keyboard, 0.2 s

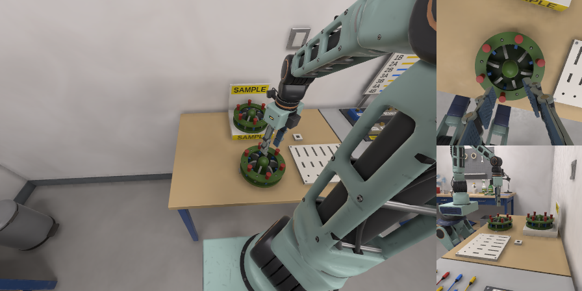R 195 470 402, 0 100 0, 84 0 54, 52. Base. Camera 1462, 0 76 65, 100 0 0

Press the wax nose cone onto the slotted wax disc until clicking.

> r4 s2
